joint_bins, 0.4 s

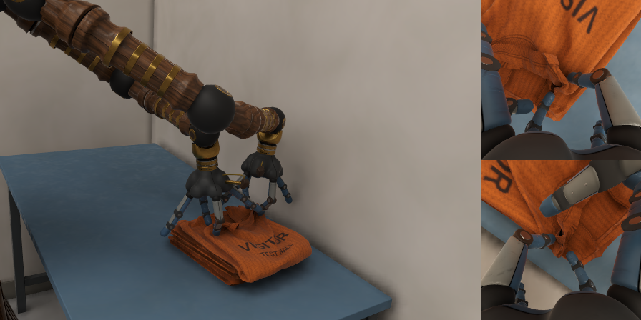R joints 43 61 -94 75 66 -86 -57, 708 -277 910, -13 0 -99, -3 100 0, 38, tips 0 -29 179, 146 0 158, 0 29 179, -146 0 157. L joints -16 55 -85 70 48 -81 166, 526 -317 901, 14 -3 -99, -21 -98 0, 45, tips 0 32 179, 147 0 157, 0 -33 179, -141 0 162. Torso joints 530. Base. Camera -154 -1361 1489, 56 77 -30, 82 -57 7

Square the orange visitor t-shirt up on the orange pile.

128 128 128 128 128 128 128 31 128 133 128 128 128 128 128 124 128 128 128 128 128 128 128 128 128 128 128 36 128 122 128 128 128 128 128 134 128 128 128 128 128 128 128 128
